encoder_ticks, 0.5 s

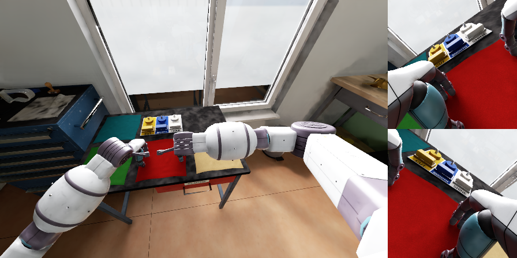R joints 87 36 -89 119 26 -85 87, 626 -12 820, 0 0 -100, 100 -2 0, 59, tips 21 18 153, 30 97 155, 6 98 154. L joints 42 40 -32 123 21 -83 42, 629 188 820, 0 0 -100, -100 3 0, 59, tips 22 -18 153, 30 -97 155, 6 -98 154. Torso joints 464. Base. Head -10 45. Camera 203 -14 1426, 70 -12 -71, -17 -99 0
3034,2459,1040,3401,2342,1085,3036,59,21,18,153,30,97,155,6,98,154,2526,2504,1689,3448,2284,1108,2529,59,22,-18,153,30,-97,155,6,-98,154,464,0,0,2048,1935,2561

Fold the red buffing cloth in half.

3032,2459,1039,3400,2341,1087,3036,25,22,41,150,30,81,153,6,88,153,2525,2503,1688,3446,2287,1109,2529,26,22,-41,150,30,-81,153,6,-89,153,464,0,0,2048,1937,2560
